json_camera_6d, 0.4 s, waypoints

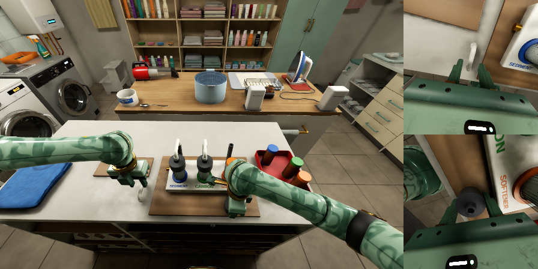R 110 256 540, 1 71 71, 13 -70 70, 56. L -231 179 546, 0 70 71, 100 1 -1, 36. Base. Head 0 45. Camera 590, 0 -71 -71
{"right": {"position": [0.110, 0.256, 0.540], "rotation": [-0.992, -0.083, 0.096, 0.127, -0.703, 0.700], "gripper": 0.056}, "left": {"position": [-0.231, 0.179, 0.546], "rotation": [0.014, -0.713, 0.701, 1.000, 0.010, -0.010], "gripper": 0.036}, "base": [0.000, 0.000, 0.000], "head": [0.007, 0.786]}

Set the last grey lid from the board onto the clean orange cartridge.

{"right": {"position": [0.110, 0.247, 0.531], "rotation": [-0.992, -0.083, 0.096, 0.126, -0.702, 0.700], "gripper": 0.046}, "left": {"position": [-0.231, 0.179, 0.547], "rotation": [0.013, -0.712, 0.702, 1.000, 0.009, -0.009], "gripper": 0.036}, "base": [0.000, 0.000, 0.000], "head": [0.005, 0.786]}
